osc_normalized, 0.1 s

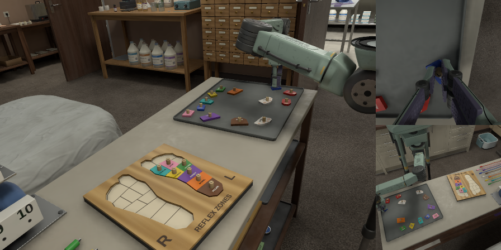R 549 -476 35, 0 0 -100, -5 -100 0, 10. Base. Camera 313 778 503, 43 -77 -47, -89 -46 -7

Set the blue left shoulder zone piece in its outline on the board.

[0.000, 0.000, 0.009, 0.000, 0.000, 0.000, 1.00, 0.000, 0.000, 0.000]
